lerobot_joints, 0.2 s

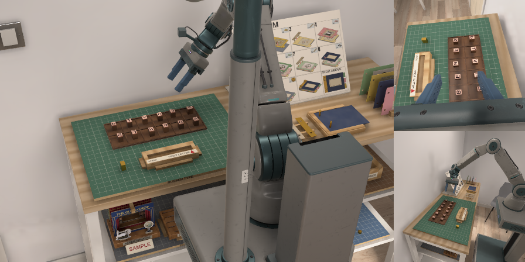R joints 8 41 1 91 45 64 56, 613 72 1009, -1 65 -76, 100 1 -1, 65. Torso joints 570. Base. Camera -822 492 1932, 76 -26 -60, -33 -94 -1
{"j1.pos": 8.5, "j2.pos": 40.5, "j3.pos": 1.4, "j4.pos": 91.4, "j5.pos": 44.6, "j6.pos": 63.7, "j7.pos": 56.0, "grip.pos": 59, "t1.pos": 569.8, "forward.pos": 0.0, "left.pos": 0.0, "turn_left.pos": 0.0}

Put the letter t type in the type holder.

{"j1.pos": 5.5, "j2.pos": 44.5, "j3.pos": 3.0, "j4.pos": 89.4, "j5.pos": 46.6, "j6.pos": 59.9, "j7.pos": 56.9, "grip.pos": 35, "t1.pos": 569.8, "forward.pos": -0.2, "left.pos": 0.0, "turn_left.pos": 0.0}
